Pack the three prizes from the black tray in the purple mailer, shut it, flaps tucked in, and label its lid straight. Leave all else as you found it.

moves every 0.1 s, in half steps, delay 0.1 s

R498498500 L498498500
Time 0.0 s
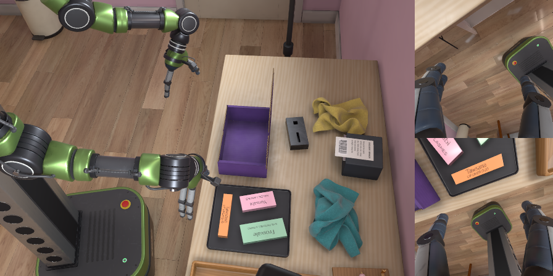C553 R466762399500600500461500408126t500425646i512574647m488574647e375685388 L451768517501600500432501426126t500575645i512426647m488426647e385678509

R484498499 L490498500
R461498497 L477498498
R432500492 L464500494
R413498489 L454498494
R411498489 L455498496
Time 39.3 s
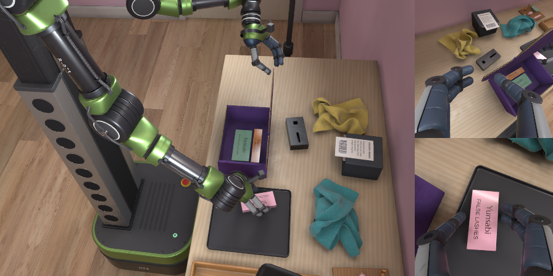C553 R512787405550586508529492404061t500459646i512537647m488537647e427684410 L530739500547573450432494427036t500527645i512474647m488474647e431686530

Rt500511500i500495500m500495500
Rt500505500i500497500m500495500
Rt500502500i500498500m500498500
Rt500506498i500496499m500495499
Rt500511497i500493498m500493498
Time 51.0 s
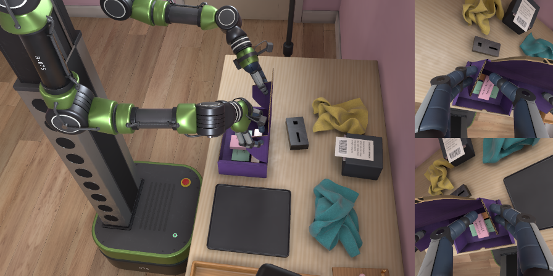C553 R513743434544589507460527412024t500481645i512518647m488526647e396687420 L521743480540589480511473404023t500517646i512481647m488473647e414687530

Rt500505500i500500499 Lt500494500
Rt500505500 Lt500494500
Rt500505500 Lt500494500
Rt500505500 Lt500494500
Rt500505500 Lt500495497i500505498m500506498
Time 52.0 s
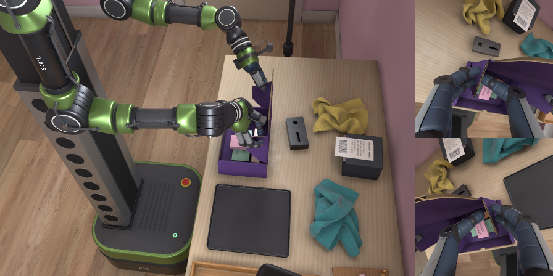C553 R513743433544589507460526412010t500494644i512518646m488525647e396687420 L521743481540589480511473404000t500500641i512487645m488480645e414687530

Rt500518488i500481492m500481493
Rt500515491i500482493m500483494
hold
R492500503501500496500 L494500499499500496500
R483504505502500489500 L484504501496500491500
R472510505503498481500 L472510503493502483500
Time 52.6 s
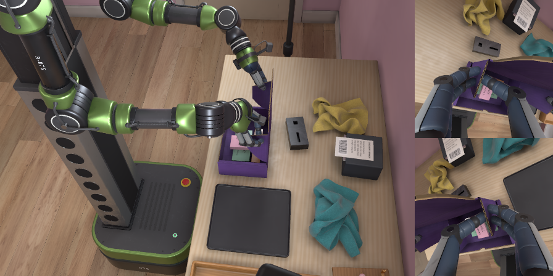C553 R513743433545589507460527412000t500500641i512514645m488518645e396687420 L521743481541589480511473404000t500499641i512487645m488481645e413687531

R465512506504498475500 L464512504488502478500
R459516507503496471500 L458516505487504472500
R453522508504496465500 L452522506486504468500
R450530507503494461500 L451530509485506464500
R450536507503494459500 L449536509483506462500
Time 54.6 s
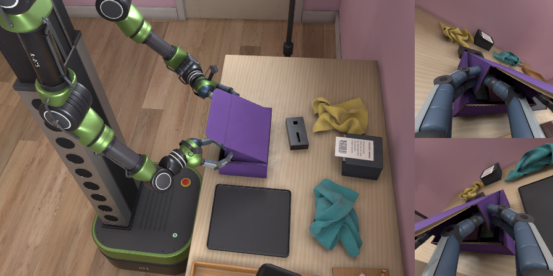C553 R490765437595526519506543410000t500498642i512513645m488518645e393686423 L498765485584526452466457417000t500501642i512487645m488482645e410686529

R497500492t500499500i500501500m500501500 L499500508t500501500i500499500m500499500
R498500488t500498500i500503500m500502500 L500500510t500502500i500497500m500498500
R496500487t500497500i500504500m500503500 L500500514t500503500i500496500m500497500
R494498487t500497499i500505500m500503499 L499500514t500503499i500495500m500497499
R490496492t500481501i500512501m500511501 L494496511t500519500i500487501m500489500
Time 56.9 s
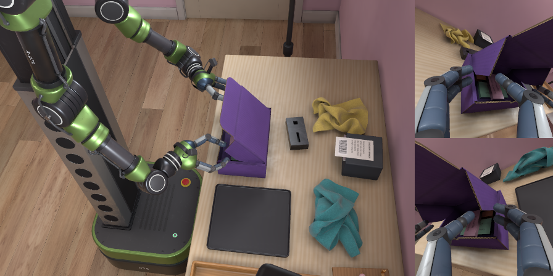C553 R486763434594527520508540409031t500475646i512524646m488524647e388685426 L497762492581526447461456419044t500531645i512470647m488470647e408686526

R482468513459494499500t500501500i500498500m500499500 L547452593514534512500t500525500i500474500m500474500
R482468513459494499500 L547454581524524518500
R482468511459494499500i500500501 L541464548530508521500
R480468512459494497500 L533474516534494522500m500497499
R480468512459494497500 L525482493534484522500
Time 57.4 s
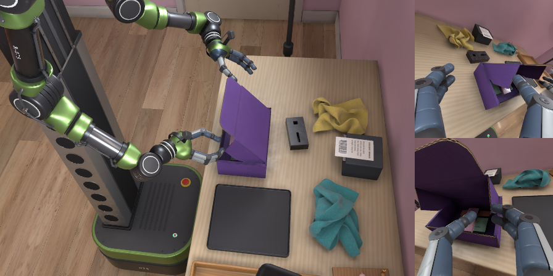C553 R482757437593532515512511401026t500478645i512521646m488521647e373681429 L507753509565541436448462423105t500562646i512439647m488439647e417687526

R479468510459494497500 L522484486536480520500
R479468510459494499500 L522486486536480520500
R480468512459494499500 L522486486534480518500
R482470513459494499500 L524488488534480518500
R484470513459494497500 L524488486534478518500
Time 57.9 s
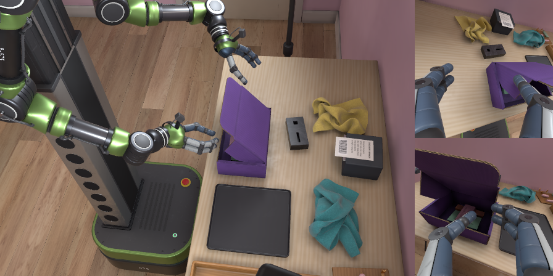C553 R478751439593535510517482403026t500478646i512521647m488521647e360676423 L512751508563565457463476410107t500563645i512438647m488438646e406686524

R484470513459494497500 L524488486534478520500
R486470515459494499500 L524488486534478520500
R491472516461494499500 L524488486534480518500
R497472517463496496500 L522490486532482519500
R501474518463496496500 L522490486532482519500
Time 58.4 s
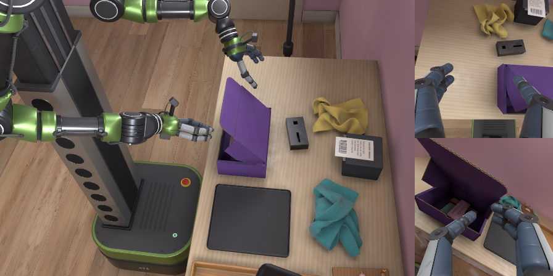C553 R475744442593537502522449417026t500478646i512521647m488521647e355672404 L517749505555583490482500402107t500563645i512438647m488438646e405686529

R506474521463494496500 L524490486532482519500
R510476521461496499500 L524490486532480519500
R514478522459496499500 L524492486532480521500
R518478523459496497500 L523494484534478520500
R518478523459496497500 L524496477534478520500
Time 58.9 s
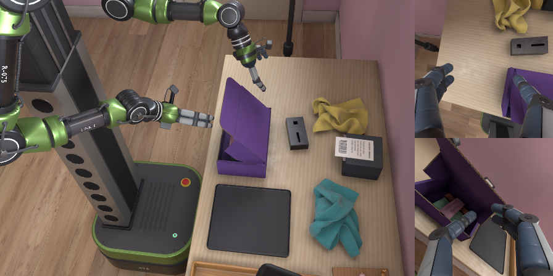C553 R476739447594535496525427436026t500478646i512521647m488521647e365673389 L522747502541589519495523403107t500563645i512438647m488438646e417687530

R519478525459496497500 L521506456532478521500
R519478527459496497500 L514516430530476521500
R517478527457496499500 L505528404526474520500
R517478527457494499500 L500538386521476517500
R517478525459494499500 L495544379517478513500
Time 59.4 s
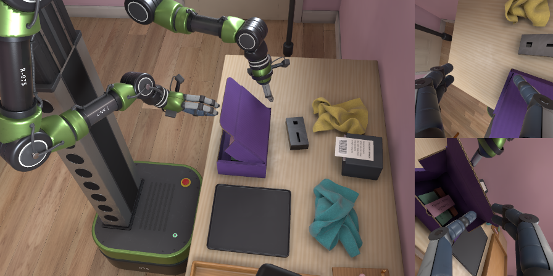C553 R481734452594531489525410463026t500478646i512521647m488521647e378678389 L526750491521586547506547412107t500563645i512438647m488438646e437685520

R515480526461496499500 L492546377514478512500
R512482524465496498500 L493540392510480510500
R510486521471496499500 L494532412508484509500
R506490513480498500500 L494522444
L495510472501496504500
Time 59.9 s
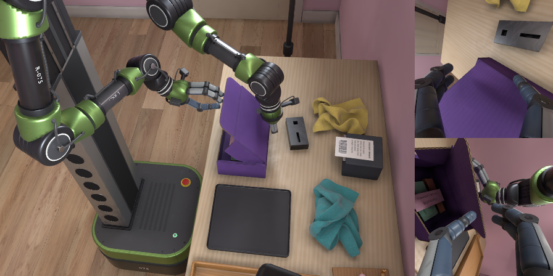C553 R484730457595526485525404492026t500478646i512521647m488521647e387682395 L525759466505580559515558420107t500563645i512438647m488438646e457675499

hold
hold
hold
R498500502
hold
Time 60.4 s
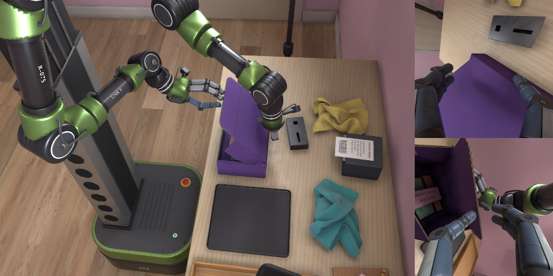C553 R485729458595526484525403496026t500478646i512521647m488521647e389683396 L525760463502580560516559421107t500563645i512438647m488438646e460672495

hold
R498500502
R499500504
hold
hold
hold
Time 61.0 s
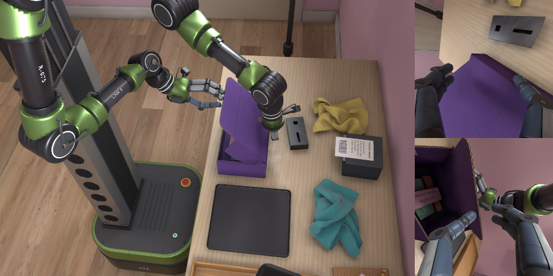C553 R485729459595526484525403496026t500478646i512521647m488521647e389683397 L525761463502580560516559421107t500563645i512438647m488438646e460672495

R506508499t500505500i500495500m500495500 L496510503
R512516498 L494520503
R516522499t500505500i500495500m500495500 L492526503500500498500
R518522499t500505500i500495500m500495500 L494526503
R518522499t500505500i500495500m500495500 L494518503
R516522499t500505500i500495500m500495500
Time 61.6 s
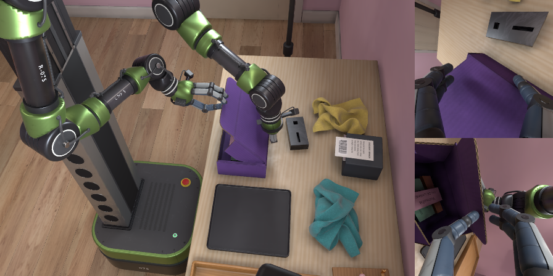C553 R488733458595526484525403496016t500483646i512516647m488516647e389684399 L524765463503580560516559421107t500563645i512438647m488438646e461671494

Rt500505500i500494500m500495500
R504506501t500505500i500494500m500495500 L496498501498498500500
Rt500505500i500494500m500495500 L494498503
Rt500501500i500499500m500499500
Rt500512494i500490495m500490495 L494500503
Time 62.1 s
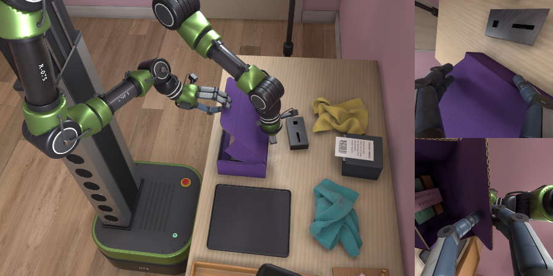C553 R490736458595526484525403496003t500490646i512510648m488510647e389684401 L523766463502581559517558420107t500563645i512438647m488438646e461671494

R496500501499500496500t500523485i500480489m500480489 L496500501500498498500
R492508501497500484500t500531479i500473485m500474485 L496500501498498498500
R484516503495500470500 L496498503
R481522505493500461500t500527482 L494498503
R481524505494500456500t500526483m500475486 L494500503498498500500
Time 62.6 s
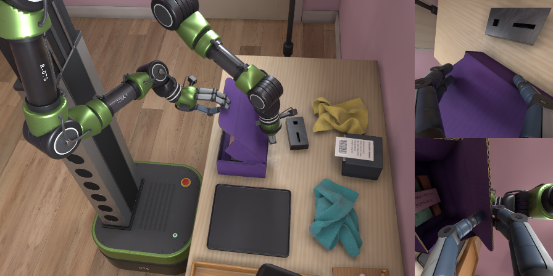C553 R489737458597518483518402497000t500494643i512508646m488508646e390684400 L523766463502581558518557420107t500563645i512438647m488438646e459672495

R483524505494498456500i500474485
R485526505494498456500 L496500503498498498500
R487528504492500457500 L496498503498498498500
R487532504492500457500 L494500503
R487532504494500467500 L494500503498498500500
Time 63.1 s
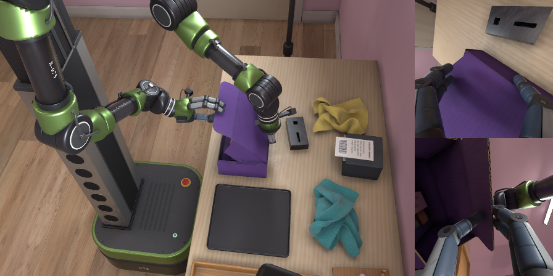C553 R486742458597485483485401503000t500494643i512508646m488509646e397686404 L522766463502582557519556419107t500563645i512438647m488438646e458673496

R489534504498498478500
R492536503 L494498501498498500500
R498538502t500525485m500474485 L494500501498498500500
R504540499 L492500501498498500500
R508540499t500522487i500472483m500473484 L492500501498498500500t500497501
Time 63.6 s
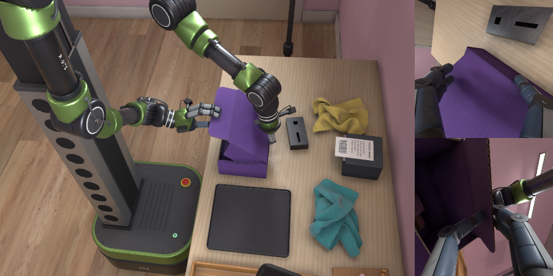C553 R483750459594469485469405505000t500496641i512509646m488509646e402687415 L522766464502583556521555419110t500565645i512438647m488438646e458674497

R513540496499502508500t500519489i500471483m500471484 L490502502t500496501
R518536497500502514500 L489502504t500493502
R517526495t500522485i500473485m500473486 L487502504t500492502
R511514496501500508500 Lt500491502
R508506497t500525482i500475487m500475487 Lt500490502
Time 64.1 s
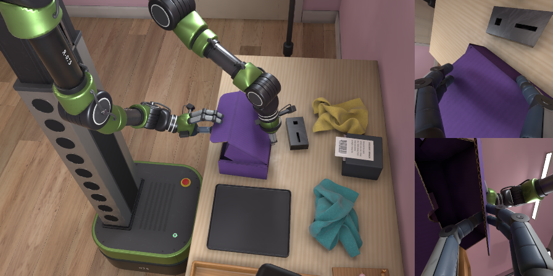C553 R485757459595472484473404505000t500496642i512510646m488510646e405687422 L522766463502583555524553419113t500568644i512438647m488438646e457674498

Lt500489502
Lt500488503
Lt500488503
Lt500487503
hold
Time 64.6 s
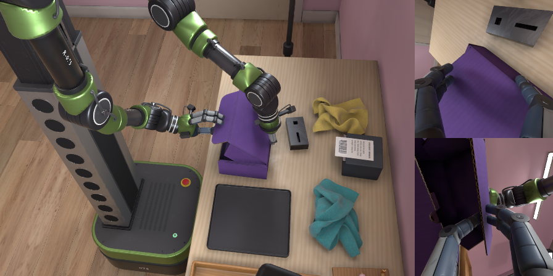C553 R485757459595473485473404504000t500495643i512510646m488510646e405687422 L522766463502583555525553419110t500566645i512438647m488438646e457674498

Lt500488502
Rt500524484i500477489m500477489 Lt500488502
R506502499501504504500t500512494i500489496m500489496 L491500504501502504500t500488502
R510502498501506504500t500499500i500500501m500500501 L491500504t500488502
R512504498501506508500t500498500i500501500m500501500
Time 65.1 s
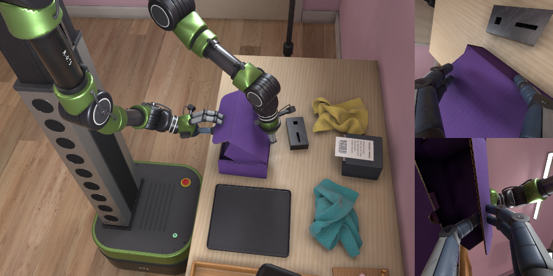C553 R486757459595473484473404504000t500495643i512510646m488510646e405687422 L522766463501583555524554419108t500564645i512438647m488438646e457674498

R509506496502504512500t500498500i500502500m500502500
R504506497502504514500t500498499i500503499m500503499 L492500503498502502500t500493501
R502506498503502516500t500489500i500508499m500508499 Lt500495501
R502508498504502522500t500484501i500510499m500511499 Lt500496500
R504510497506500532500t500487502i500510500m500510499 Lt500498500
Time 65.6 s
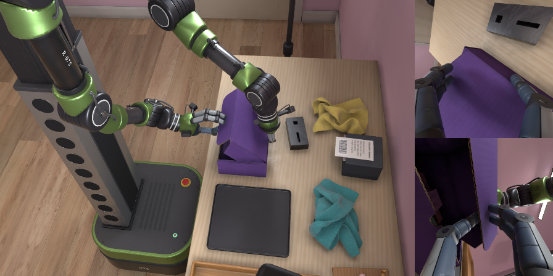C553 R487759459596479481480402504010t500490643i512517646m488517647e404687420 L521767464501583555524553419102t500558647i512438647m488438646e457675498

R506512497507500539500i500507500m500508499 Lt500499500
R506512497508500543500t500497501 Lt500501500
R506512499508500543500i500499500m500501500 L496500501498500500500
R504514499508500545500i500496500m500498500 L494502501496498501500t500501500
R502516500508500545500i500493500 L494502503494496499500t500502500m500500501
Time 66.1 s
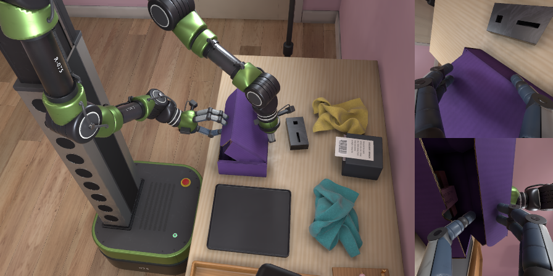C553 R488762458598507481507400499037t500476645i512532646m488529646e399687411 L521767464501583555524554419103t500559646i512438647m488438646e457675498

R500516502510500547500i500490500m500495501 L494502503494496499500t500503499
R500512502508500535500i500488500 L494502503t500503499
R501504504506500521500i500490500 Lt500503499
Ri500493500m500498500
Lt500502500m500501500
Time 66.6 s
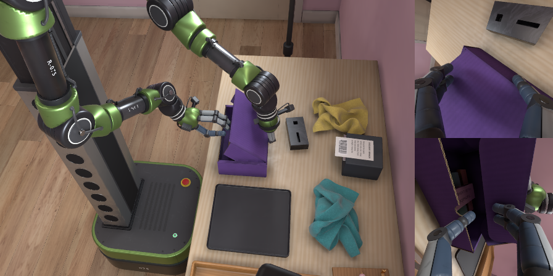C553 R487765458592534482534406493030t500476645i512522646m488524647e396686409 L521767464500585553526551418106t500562646i512438647m488437647e456676499

Rm500499500
Ri500502500
R492504501502498510500i500504500 L494502503495496497500
R482510503504496524500 L495506505489492494500m500501500
R478516502506494533500i500504500 L493508507484488493500
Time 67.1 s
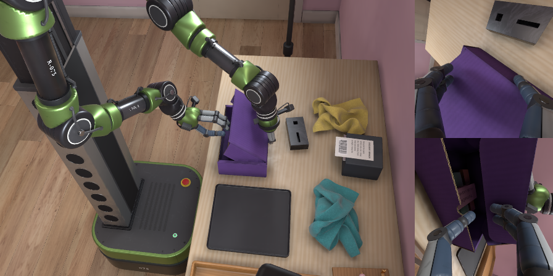C553 R487766458591538483538408493028t500476645i512520646m488523646e396686409 L521767464500586552527550418109t500564646i512438647m488437647e455676500

R482522503506496535500i500504501 L491510508480486491500m500502500
R487524504505498528500i500504501 L491512508480488489500
R489522504t500493502i500504501 L489514508480490489500t500499500m500503501
R489514506t500497501 L491512508480492489500m500504501
R487508504i500505501 L491512508482494489500m500505502
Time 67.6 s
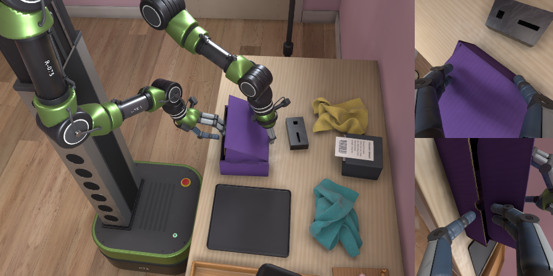C553 R483771459582556486555417491028t500476645i512521646m488522646e395686409 L520769464502592540537537414110t500563646i512438647m488435646e449680506

Ri500506502 L493510507486496492500m500507502
R494500503m500501500
Ri500507502m500502500 Lm500507502
Ri500507502m500501500 L494506503m500508502
Ri500508502
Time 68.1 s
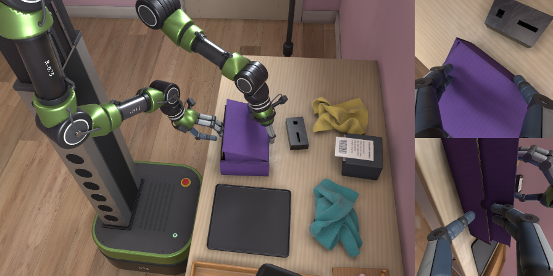C553 R481773459582556486555417491029t500476646i512521646m488523646e395686409 L519770465504594534540530413109t500563645i512438647m488435646e446682510

Rt500502500i500505502m500499500 Lm500509502
R483490495t500504499i500500501m500498500 L493508505493496495500
R458484483t500512496i500493498m500491498 L492512510486490492500m500510502
R436472459t500520492i500485495m500485495 L490514512482490489500
R428460438t500519492i500484494m500485495 L492514510479492487500m500509502
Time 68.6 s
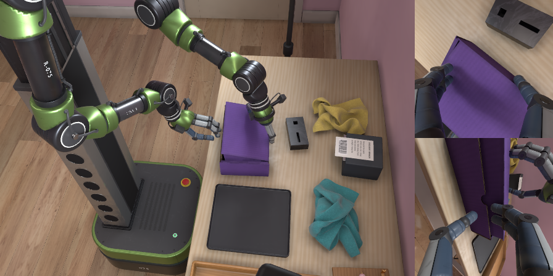C553 R477771457582556486555417491018t500483644i512518646m488518646e393685406 L519771465505595531543526414108t500564645i512438647m488437646e444683511

R439454430t500493503i500504502m500504502 L491512506481496487500
R458458434i500510504m500510504 L494510503486498488500t500498500
R480472455 L496506503
R492486479 Lm500504501
L501488504m500504501
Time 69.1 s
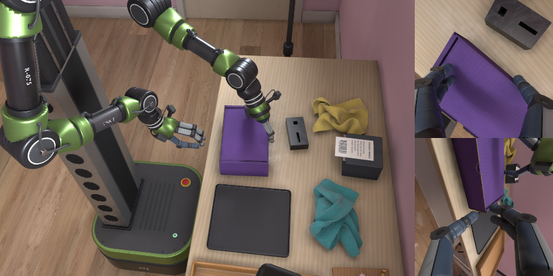C553 R467763444582556487555417491021t500480645i512519646m488519646e380680392 L518772466511597522547514413106t500563645i512438647m488440647e438685516

L503464504
L504446524498500498500m500501500
R498498500 L503440552t500501500m500496499
L501454585m500495499
L500468604m500495499
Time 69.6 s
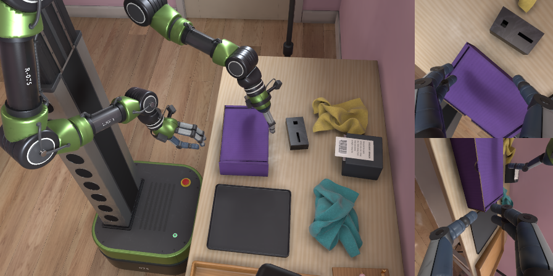C553 R467763443582556486555417491023t500479645i512520647m488520647e380679391 L519764472512597521547513413105t500562645i512438647m488442648e434686520

L500480612
L500486614
L502488613
L501488609
L500488593
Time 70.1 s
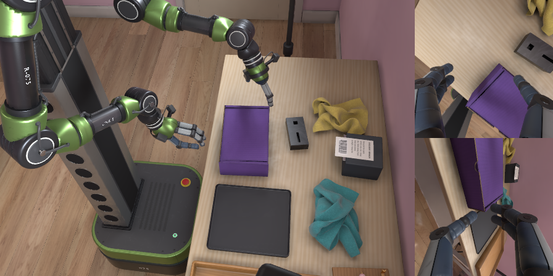C553 R467763444582556486555417491023t500479645i512520647m488520647e380679391 L520759496512597520547512413107t500563645i512438647m488438647e425687527

L497490574
L498492547
hold
L499498508
hold
